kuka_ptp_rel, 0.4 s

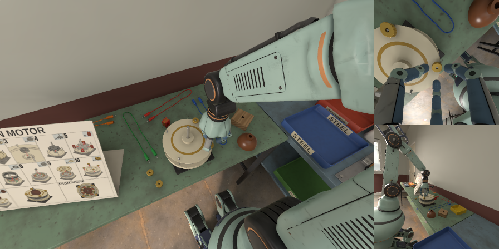R joints 3 -12 137 1 44 166, 260 -14 130, 0 0 -100, -98 -18 0, 36, tips 0 -26 147, 22 13 146, -23 13 146. Torso joints 163. Base. Head -25 55. Camera 46 179 623, 52 -24 -82, -42 -91 0

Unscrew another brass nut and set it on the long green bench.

PTP_REL {A1 -0.10, A2 2.69, A3 1.68, A4 0.04, A5 -4.37, A6 0.03}
GRIP(35.6)
